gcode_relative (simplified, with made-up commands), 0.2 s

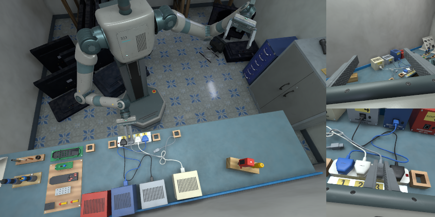R 545 -266 66, 77 -23 -59, -29 -96 0, 16. L 435 488 549, 63 -77 -7, -76 -64 11, 128. Base. Camera 860 -199 1150, -36 21 -91, 45 89 3

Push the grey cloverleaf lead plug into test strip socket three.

T1 G91 G1 X-0.1 Y-0.1 Z-2.7 A0.0 B0.0 C0.0 S15.7
T2 G91 G1 X-0.6 Y0.1 Z0.2
